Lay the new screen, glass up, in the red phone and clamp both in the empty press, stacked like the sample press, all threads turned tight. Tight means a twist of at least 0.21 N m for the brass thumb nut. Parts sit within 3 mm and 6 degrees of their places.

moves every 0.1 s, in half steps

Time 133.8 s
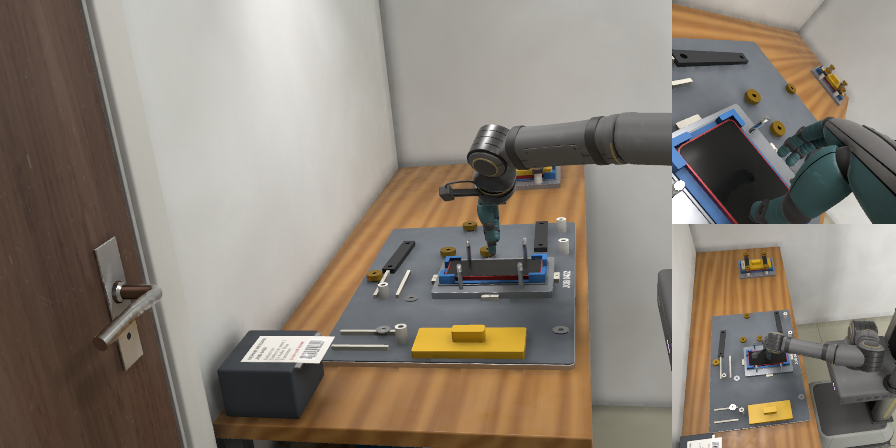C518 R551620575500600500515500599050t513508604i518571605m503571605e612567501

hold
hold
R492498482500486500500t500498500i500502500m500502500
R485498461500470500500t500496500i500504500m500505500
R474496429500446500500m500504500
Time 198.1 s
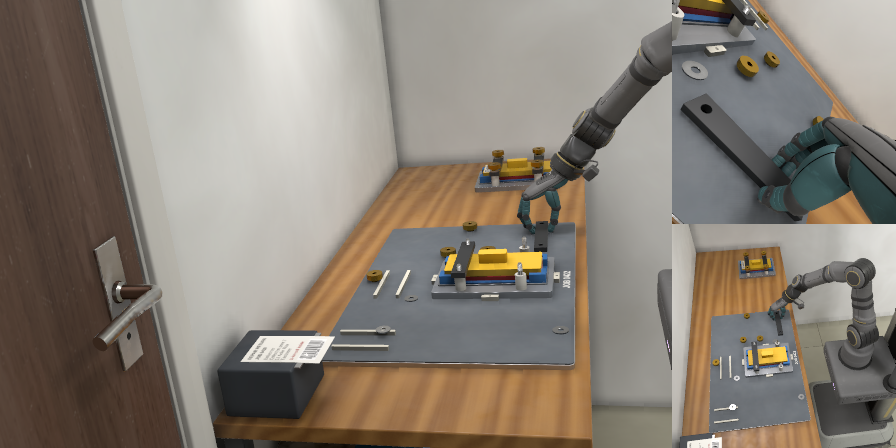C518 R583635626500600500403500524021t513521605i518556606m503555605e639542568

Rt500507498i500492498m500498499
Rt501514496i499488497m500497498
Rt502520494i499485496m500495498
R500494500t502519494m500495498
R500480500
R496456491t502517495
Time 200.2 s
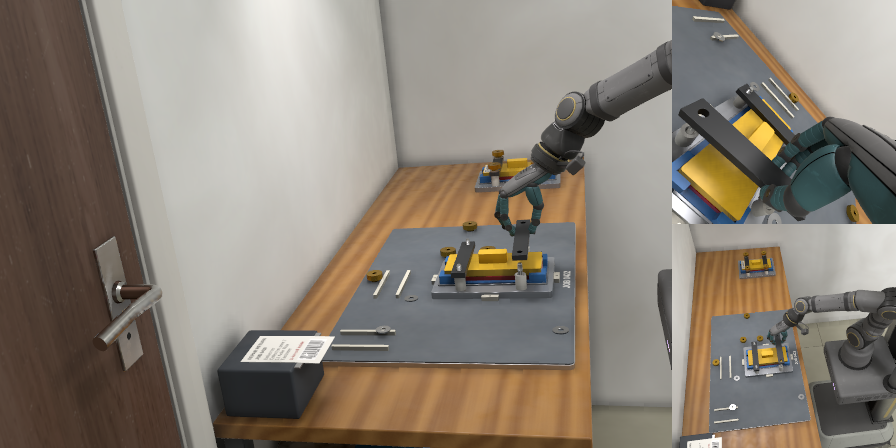C518 R565617579500600499404500526019t513523604i518554606m503555605e643541525

hold
hold
R501506502498498505500
R503512503496496510500
R502514504496498510500
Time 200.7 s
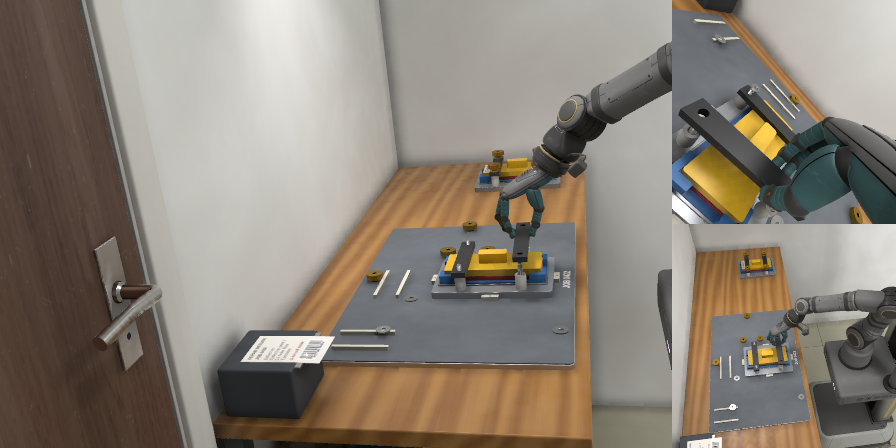C518 R565618579498600499403499526019t513523604i518554606m503555605e643541526

R502514504498502505500
R499512503499506503500
R498512501
R498512501
R498514501
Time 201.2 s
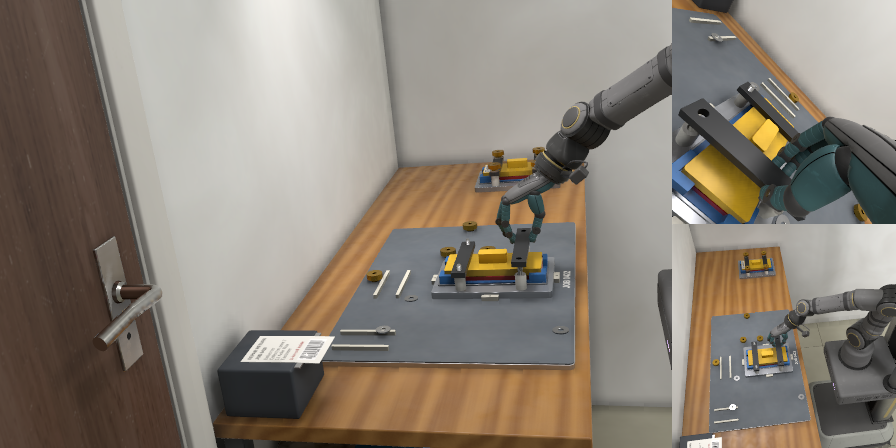C518 R565621579495600498404496528019t513523604i518554606m503555605e643540528

R500518500
R501520502
R501522502496498500500
R500522504492498501500
R500516504
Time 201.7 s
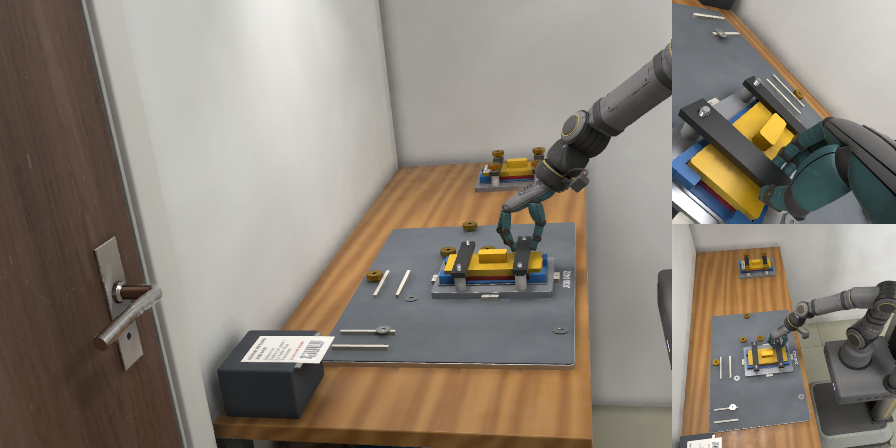C518 R565625579495600495404497527019t513523604i518554606m503555605e643539531

R499512503494500502500
hold
hold
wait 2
Rt501509498i500493498m500497499
Rt500499500i500499500m500499500
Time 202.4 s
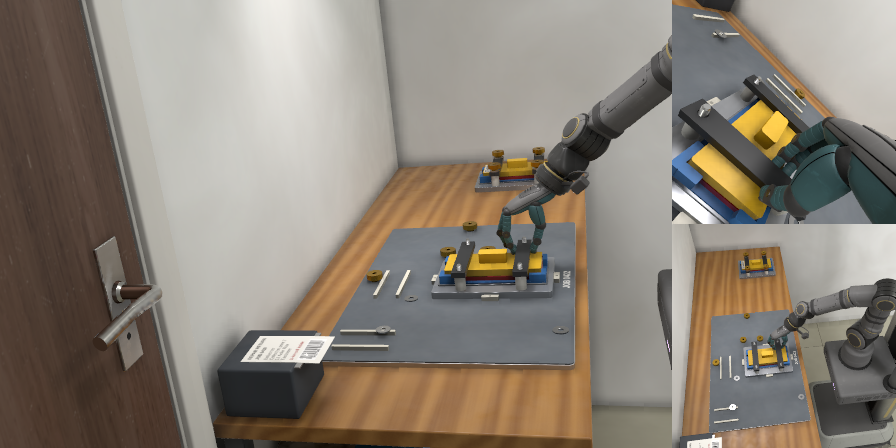C518 R565626579494600494404496527019t513522604i518554606m503555605e642539534

Ri500501500m500501500
Rt500499500i500502500m500502500
Rt500499500i500502500m500503500
Rt500497500i500503500m500503500
Rt500493500i500509499m500506500
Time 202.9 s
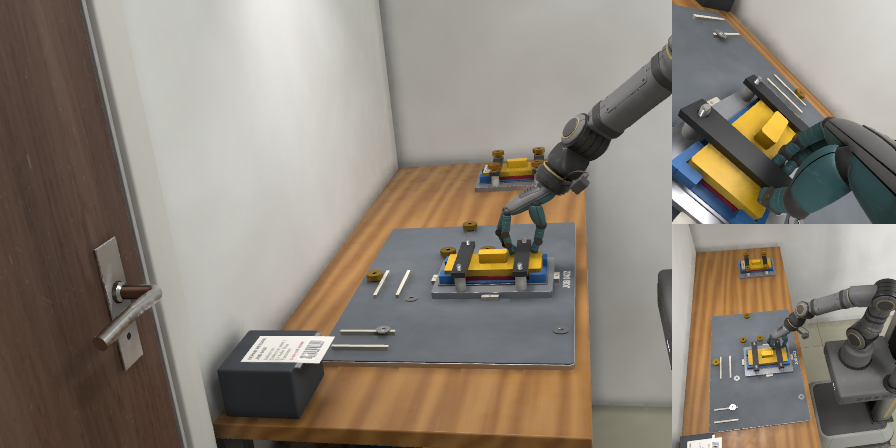C518 R565626579494600494404496527025t513520604i518557606m503558605e642539533

Rt500492500i500507499
Rt500492500i500504499
Rt500494500
hold
hold
R499490503
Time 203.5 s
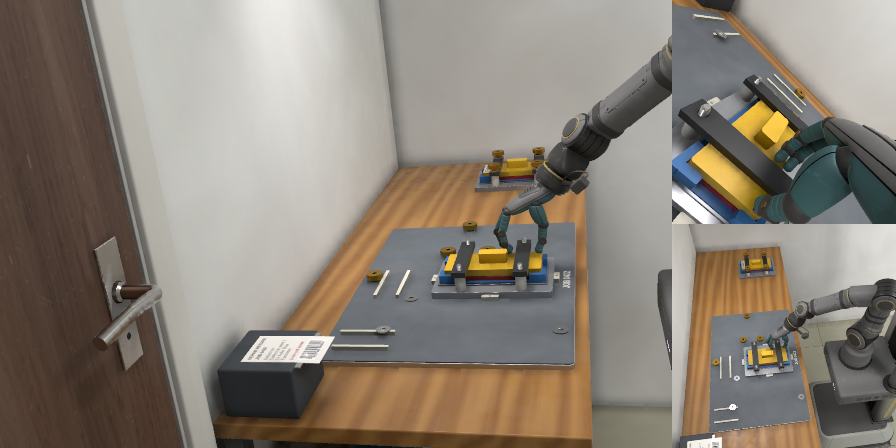C518 R565626579494600494404496527037t513513604i518563605m503563605e642539534

R501474502t500499500
R501460513502500499500t500501500
R506456530503500497500t500504500
R507462536505500496500
R506476530
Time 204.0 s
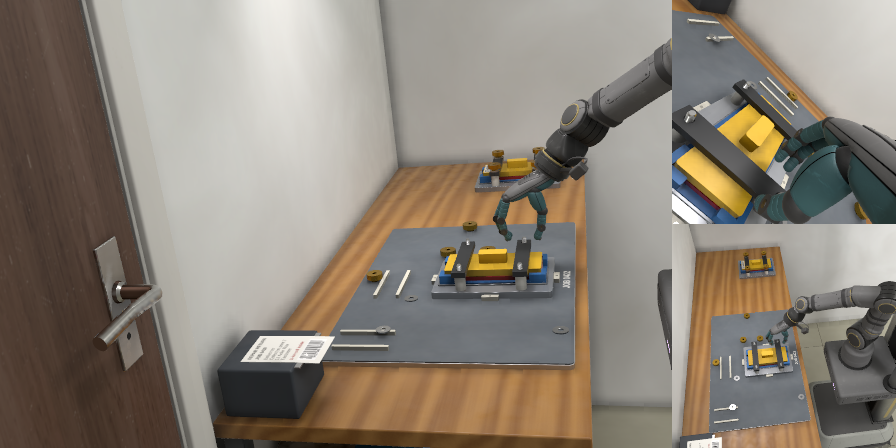C518 R566620582495600495404497527036t513514604i518563605m503563605e643540531

R503488516t500502500
hold
hold
hold
hold
Rt500497501i499504501m500496499
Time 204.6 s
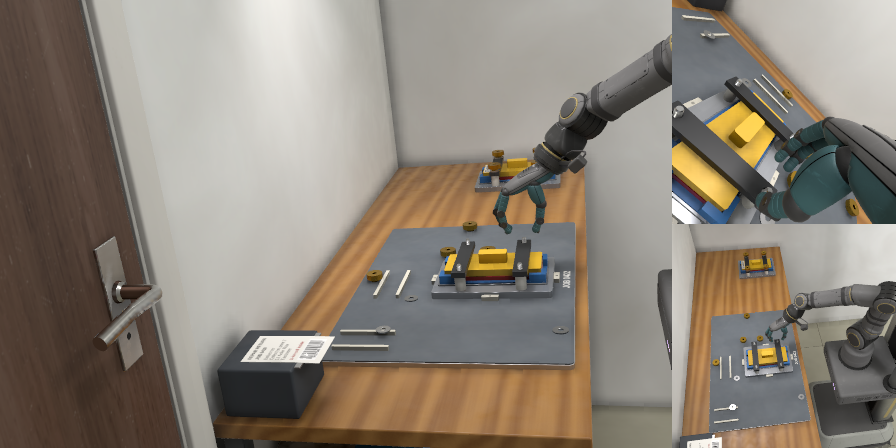C518 R566619584496600496404497527034t513516604i518563605m503563605e642540531

Rt500489502i498512502m501486490
Rt500480500i496521500m502475473
Rt500478498i496520498m502479465
Rt500483497i497514497m501489469
Rm501498486
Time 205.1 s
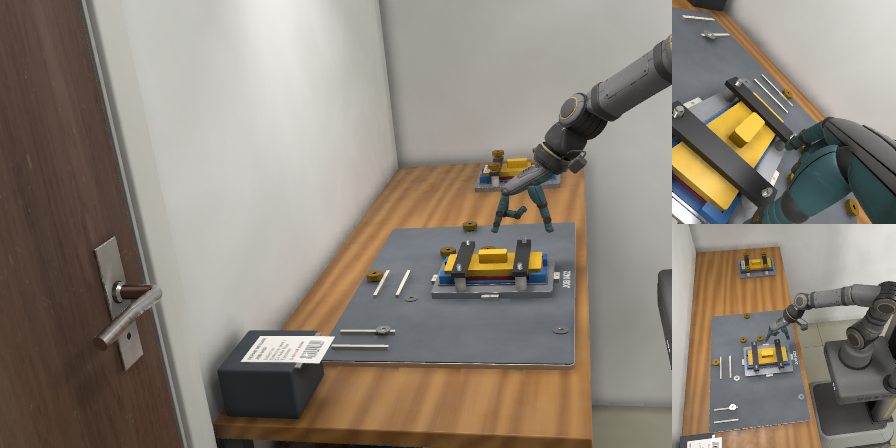C518 R566619584496600496404497527058t513492604i513587605m505537567e642540531

Rt500496499m500499494
Rm500500497
Rt500507501i499497501
R501502506t500511499i499492501
R500506511t500512495i500488495m500500499
R501508517t500512488i500488490
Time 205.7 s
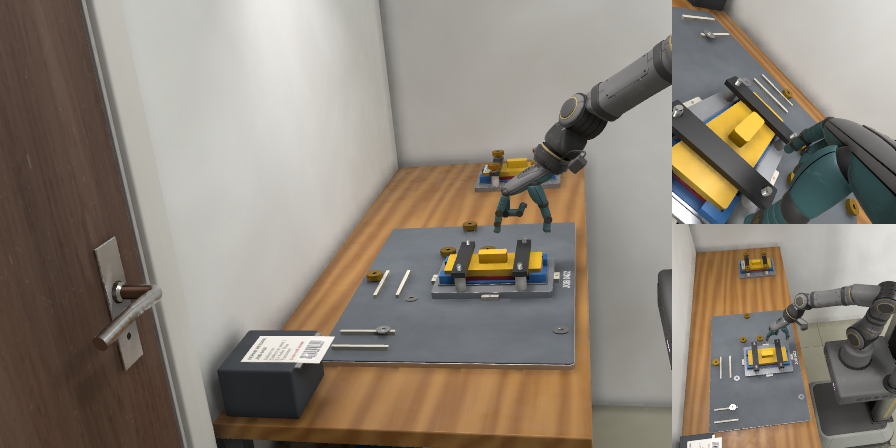C518 R566619585496600496404497527049t513498604i512582605m505537563e642539531

R502512521502500499500t500511488i500489487
R504512524503500497500t500511491i500491491
R505516526t500506497i500495498
R505516528503500497500t500502499i501499500m500500499
R506518530t500502499i500497499m500499500
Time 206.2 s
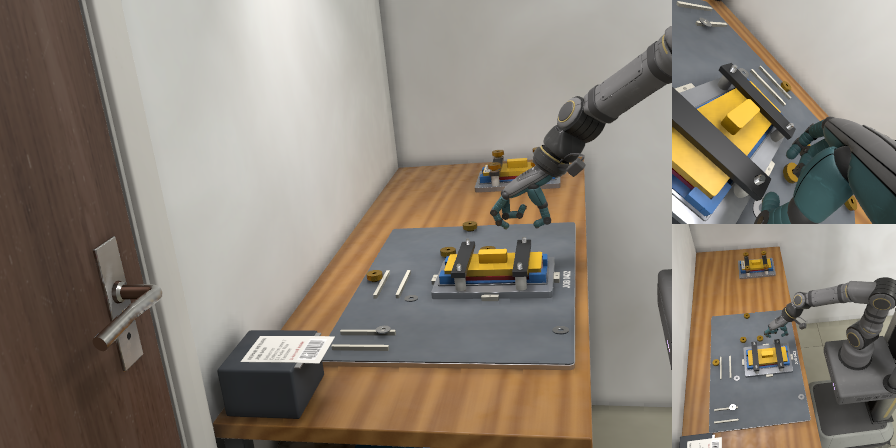C518 R567621589498600497404498527026t513513591i513567593m505537562e641539536

R506518530504500498500t500503499i500499498m500500501
R505520528503500497500i500499498m500500501
R504520524t500500499i500498499
R503518523503500497500t500503499i501494498m500500498
R501516517t500507499i501490498m500500497
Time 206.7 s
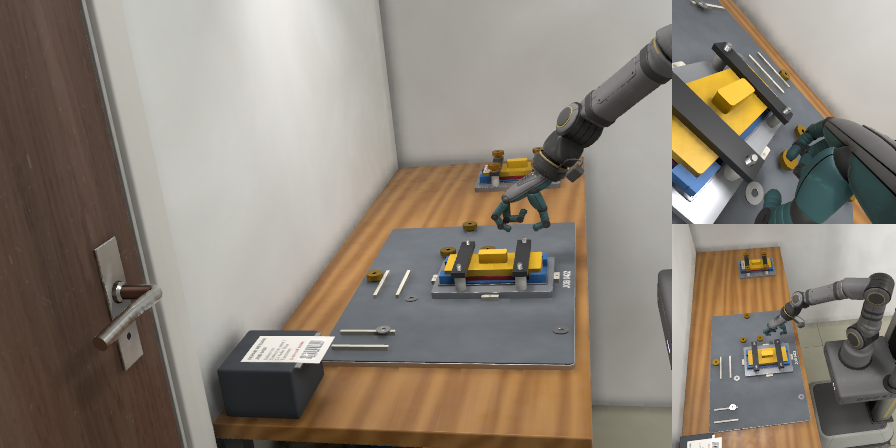C518 R568625594499600499404500527023t513515590i513564591m505537563e640538541

R502514514t501509499i502490498
R500512511t500498501i499502502m500500501
R501510508t500496501i499506502
hold
hold
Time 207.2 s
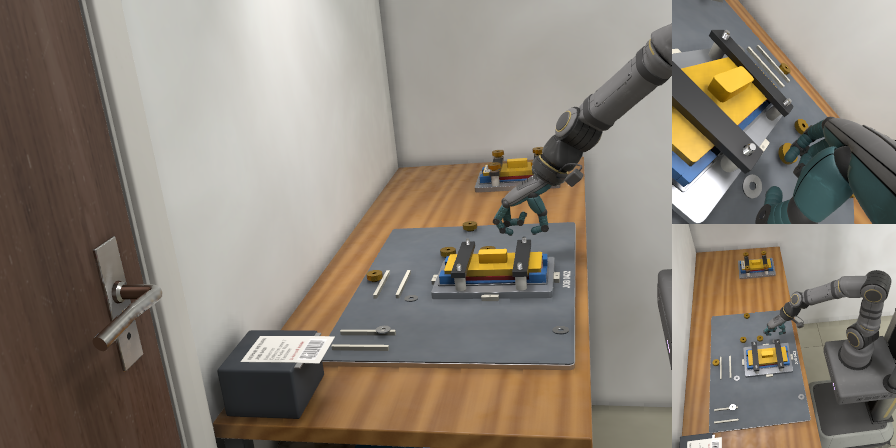C518 R568627596500600499404500527018t513518590i514561591m505536562e639538544

hold
hold
R498516501502500499500
R498532501
R498550501
R498560501
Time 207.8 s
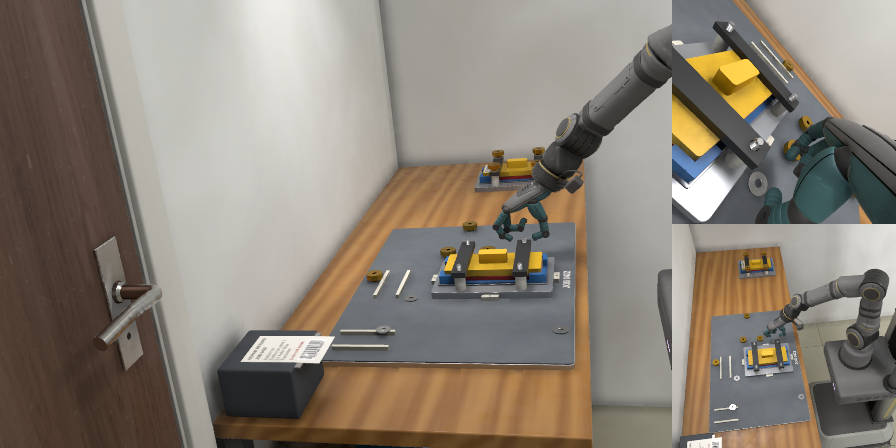C518 R568631596500600500404500527020t513517590i514562591m505537562e638538547

R500556500
R500544500
R500528500
hold
hold
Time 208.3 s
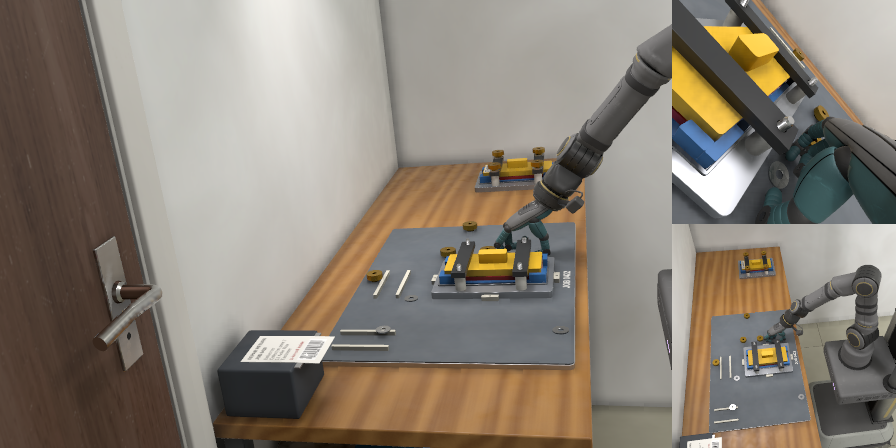C518 R568639596500600500404500527020t513517590i514562591m505537562e637539554

hold
hold
Rt501503500i500498501
Rt501505500i500496501
hold
Ri501495500
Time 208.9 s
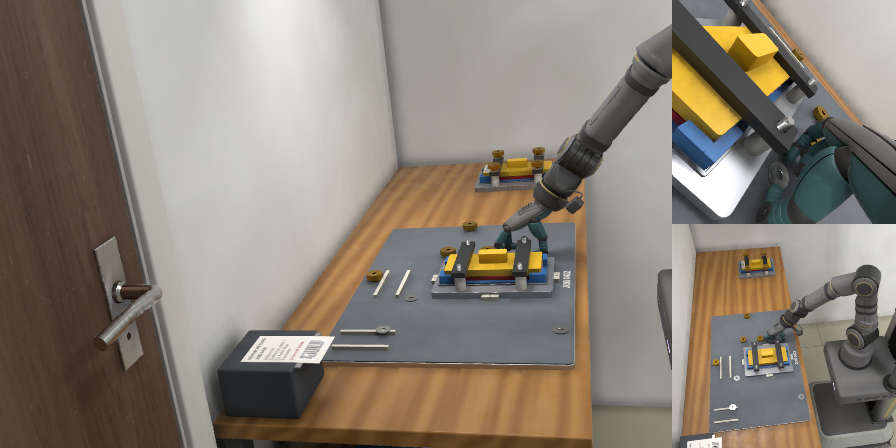C518 R568639596500600500404500527017t514520590i514561591m505537562e636539554

Ri501495500
Rt500501500i500495500
Rt500502500i500495500
Ri500495500
Rt501503500i501495500
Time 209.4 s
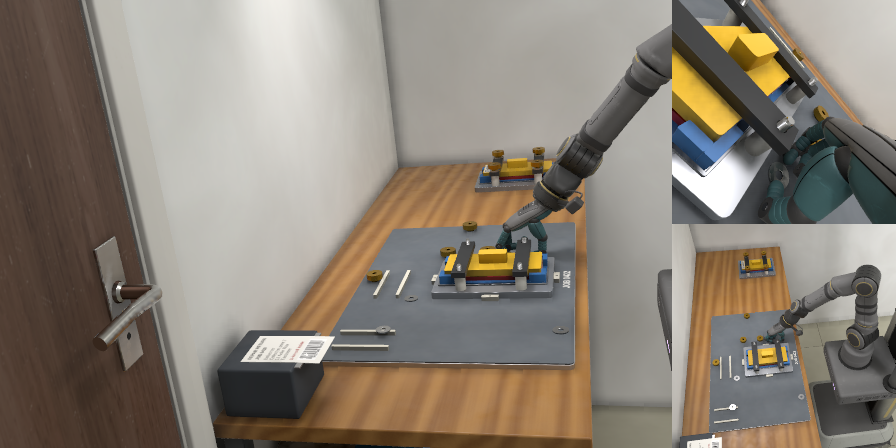C518 R568639596500600500404500527011t514523590i514556591m505537562e636539554

Ri501495500
Rt500503500i500495500
Rt500499499i500499499
Rt500502498i501496498m500500498
Rt500504498i501495498m500500497
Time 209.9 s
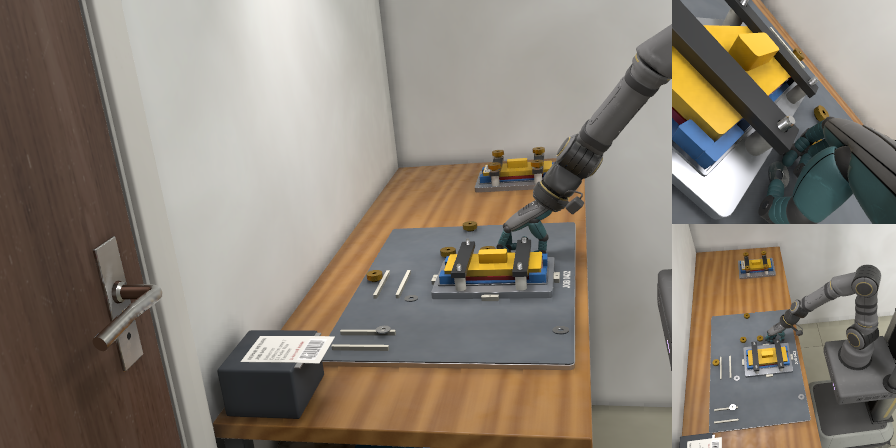C518 R568639596500600500404500527009t514523590i515554591m505537561e636539554

R500500500
R500492500m500500497
R500484500t501505498i501494498
R500470500m500500497
R500454500
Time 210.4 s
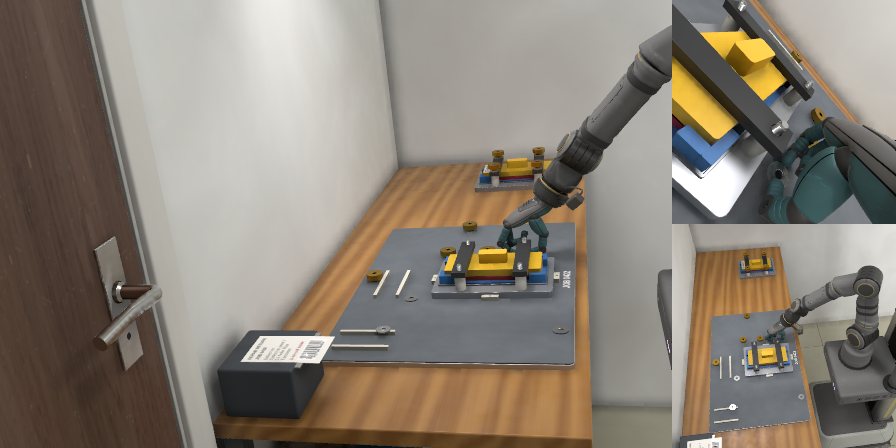C518 R568637596500600500404500527009t515524590i515554591m505537557e637538552

R499434498
R499418492500502500500m500500498
R495420474500506500500e516502410
R494436455500512500500
R492462451500512500500m500501498
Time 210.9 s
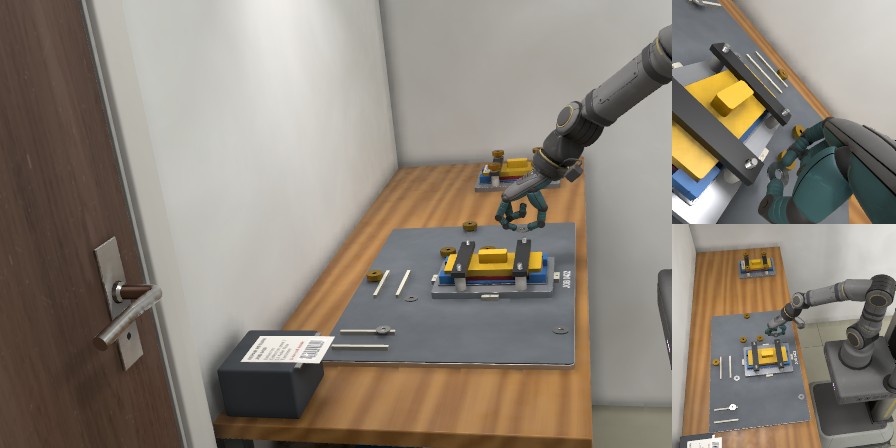C518 R568623592500600501405499530009t515524590i515554591m505537555e640538539

R493484457500512500500
R495498472
hold
R499502492
hold
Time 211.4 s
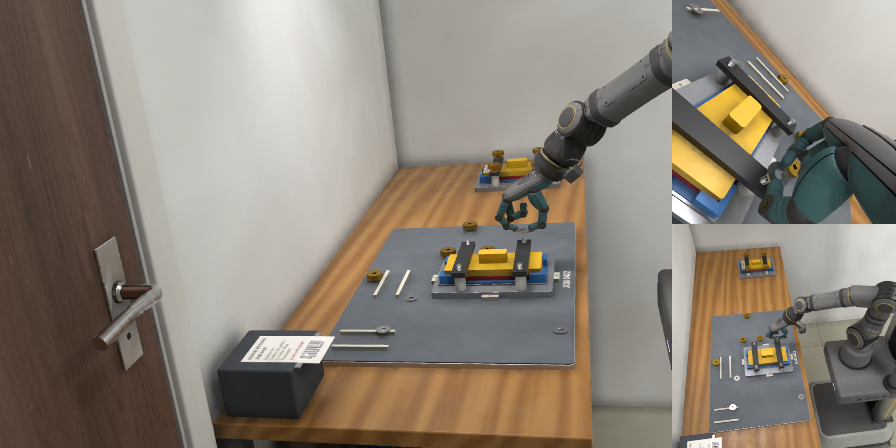C518 R567622587499600501406499534009t515524590i515554591m505538553e641539531

R499500498
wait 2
R499502503499500498500
R501506502497500499500
R501512502
R500516500
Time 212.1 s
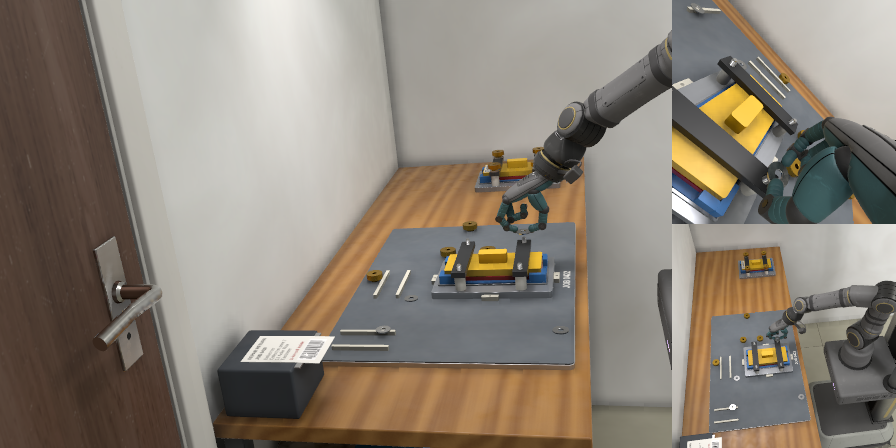C518 R567623587500600500406500534009t515524590i515554591m505538553e641539532

R498516501
R496512502
R499508503
R503504501
R502504499
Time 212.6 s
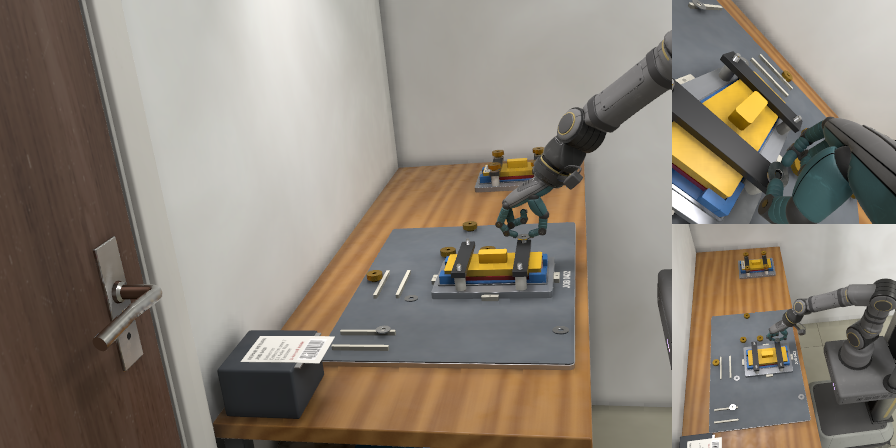C518 R567625587500600500406500534009t515524590i515554591m505538553e641539534

R498502501
R498504501
R498504501
hold
hold
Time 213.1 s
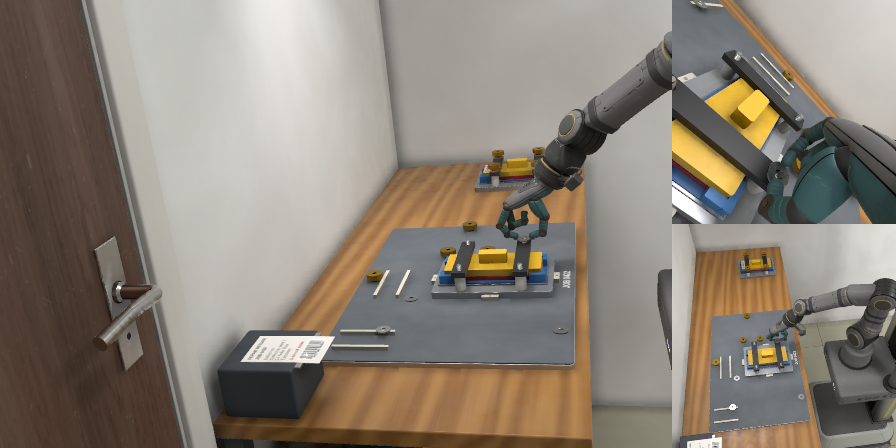C518 R567626587500600500406500534009t515524590i515554591m505538553e641539534

R499502503
hold
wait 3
R500500500
R500502500t499503499i500497499
R500504500t500500499i500499500
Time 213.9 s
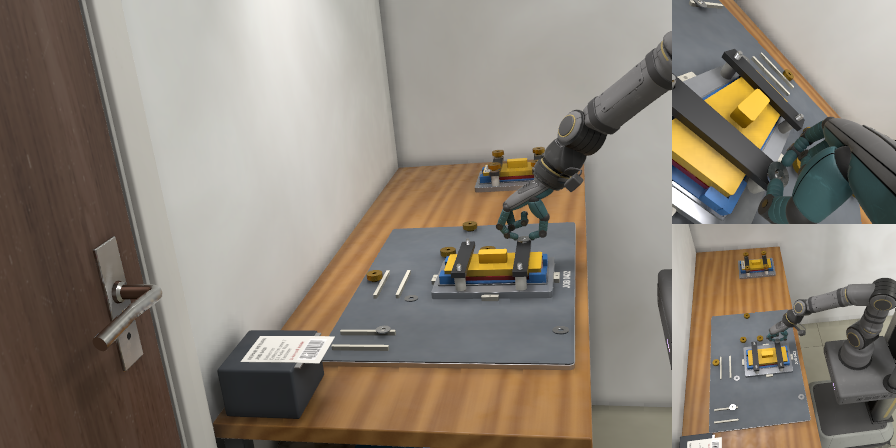C518 R567626587500600500406500534009t515524590i515554592m505538553e641539535

R498506501t500499500i500501500
R498506501t500498500i500502500
Rt500497501i500503500
Rt499493500i499508500m500499504
R497486499m500500505
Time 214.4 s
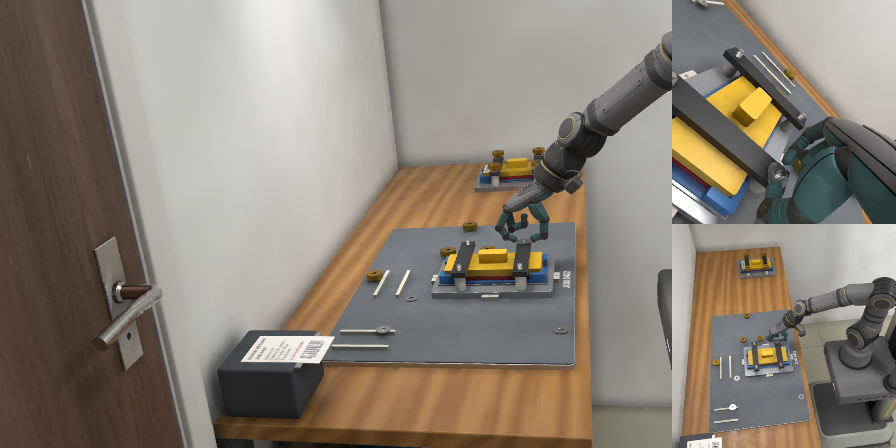C518 R567627587500600500406500534015t515520591i515558592m505537554e641539536

R493460499500496500500m500500505
R470450491500480500500m500500505
R437462479500458500500m500499504
R403482467499434498500
R380500458500420500500m500500502
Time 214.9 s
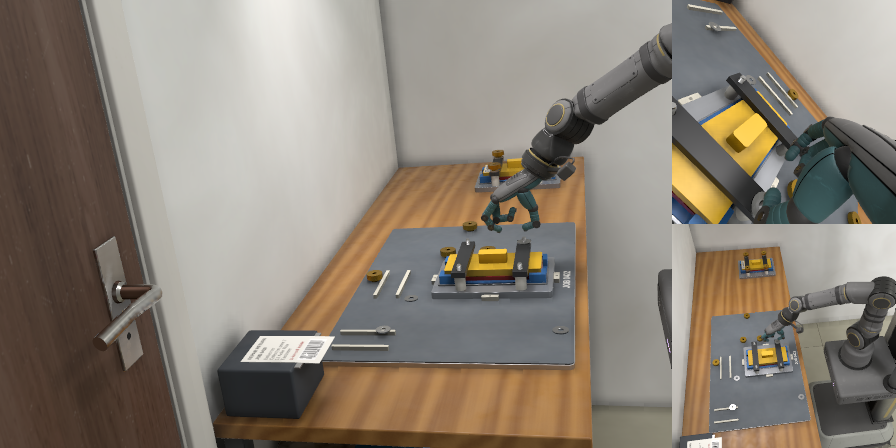C518 R560621584500600500402500518021t514516590i514563592m505536561e640538539

R367506454500412500500
R361508450499408503500
R360512451499406503500
R360518451499406503500e391580647
R367526452499412503500
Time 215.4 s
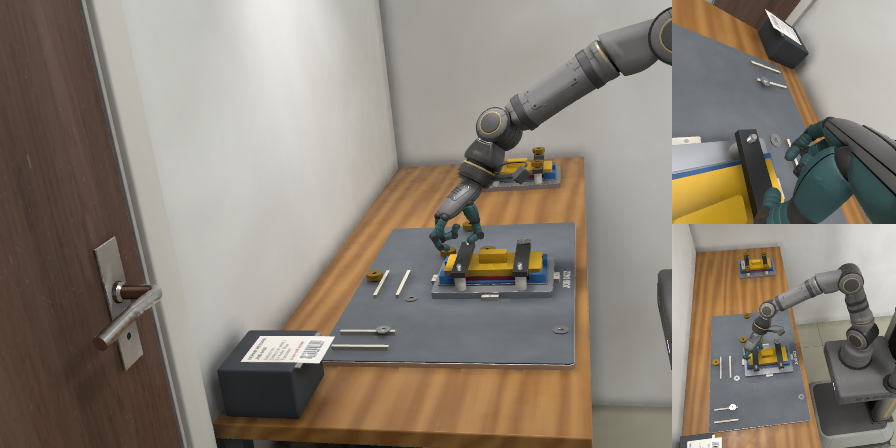C518 R534622575501600500409500458021t514516590i514563592m505537562e625544569

R377530457500420500500
R398528465500434500500
R424524474500450500500
R452516484501468502500
R472508490501480502500
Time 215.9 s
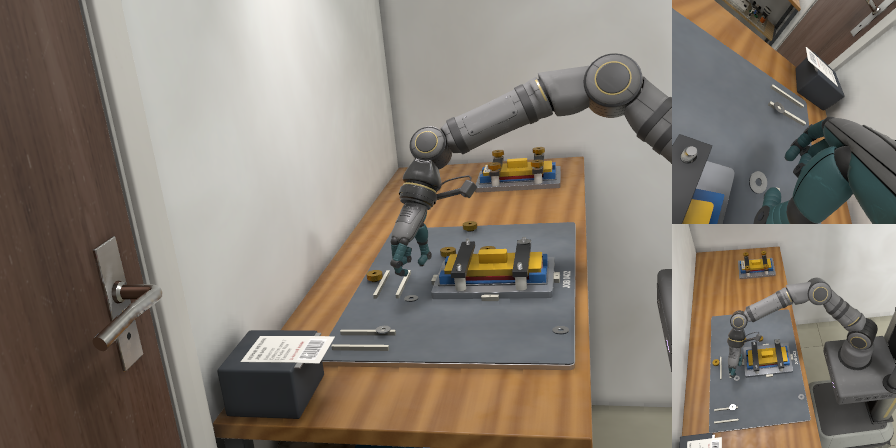C518 R515627568501600500435501424021t514516590i514563592m505537562e605562580

hold
hold
hold
hold
R500516500
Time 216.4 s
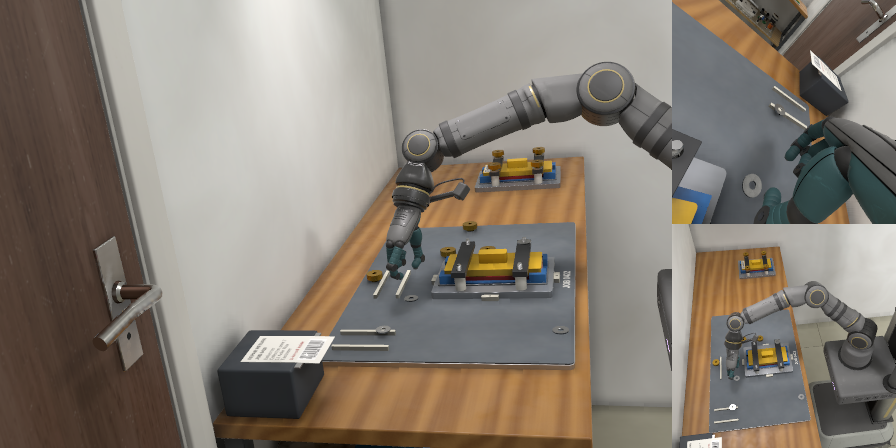C518 R513627567500600500439500421021t514516590i514563592m505537562e603564580

R500532500
R500552500
R500560500
R500556500499500503500
R500544500
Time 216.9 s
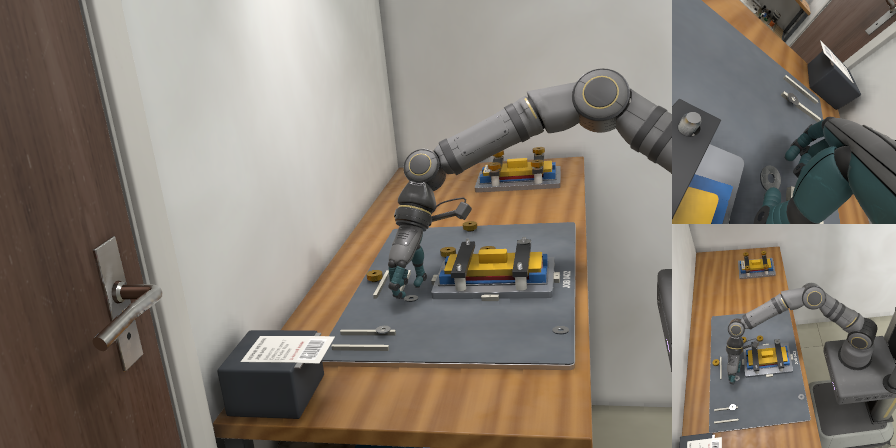C518 R513637567500600500438500421021t514516590i514563592m505537562e601567581

R501526502
R500512500500500500500
hold
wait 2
Rt500505500i500495500
hold
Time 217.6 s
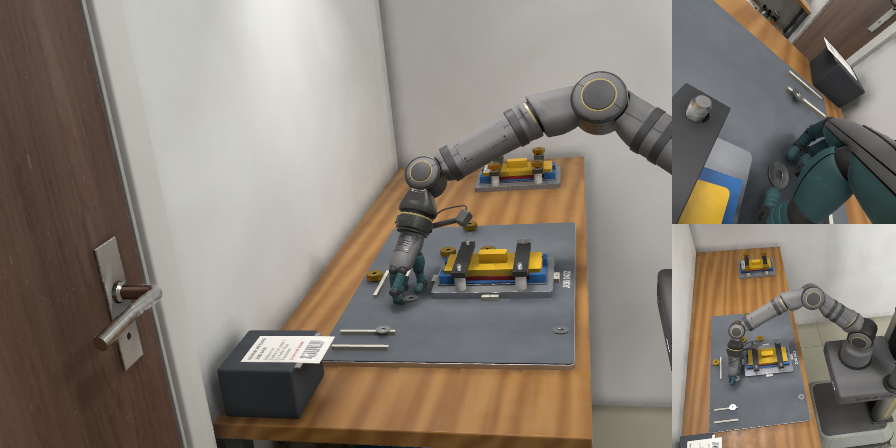C518 R513639567500600500439500421021t514516590i514562591m505537562e601568582

hold
Rt500503500i500495500
hold
Ri500495500
Rt501502500i501495500
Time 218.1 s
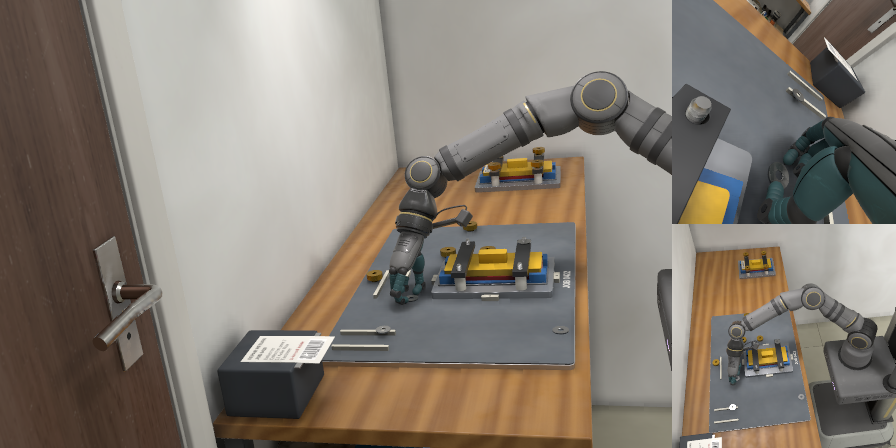C518 R513639567500600500439500421012t514522590i514556591m505537562e601568582

Rt501502500
hold
Rt500501499i500498499
Rt500502499i500497499m500500498
Rm500500497
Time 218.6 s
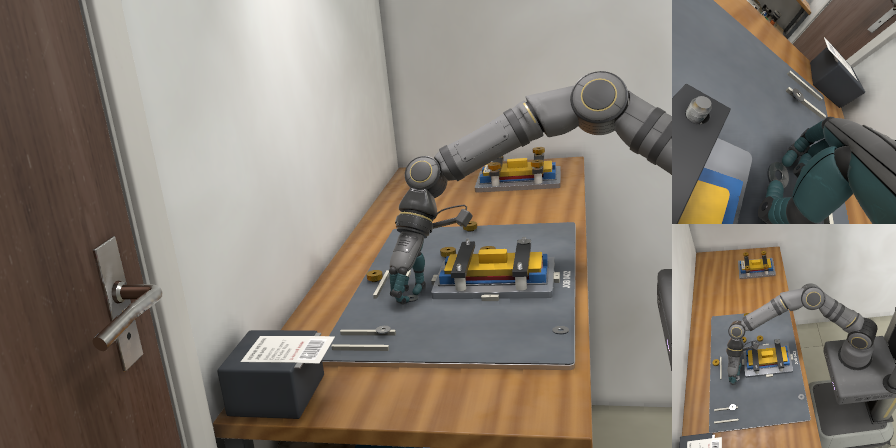C518 R513639567500600500439500421010t514522590i515554591m505537562e601568582

R501498502t500504499i501496499
R501490502m500500497
R503476501
R506456499i500495498m500500497
R524440496t500505498i500494498
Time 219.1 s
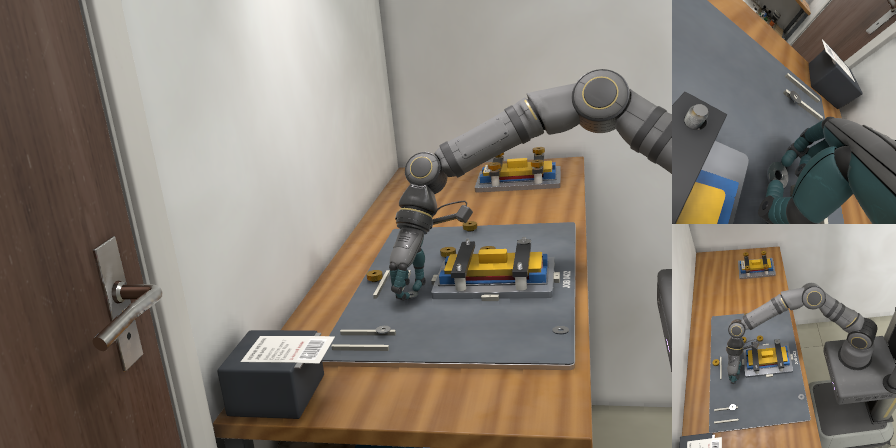C518 R514637567500600500438500421010t514523591i515554592m505537558e602567582

R553426492500498500500i501493497m500500497
R580424490500494500500
R599430486
R595448488500494500500t500506497m500501498
R578472489499494498500
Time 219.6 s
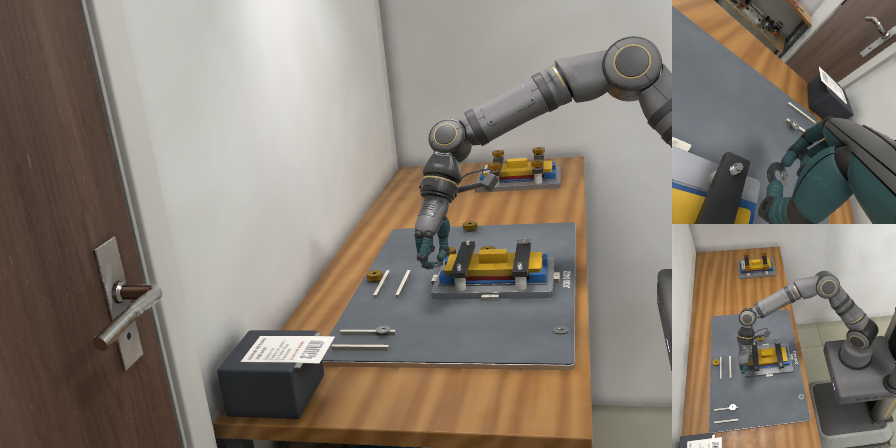C518 R525624566499600500440500420010t514523591i515554592m505537555e615554579

R553490492
R533500495
hold
hold
hold
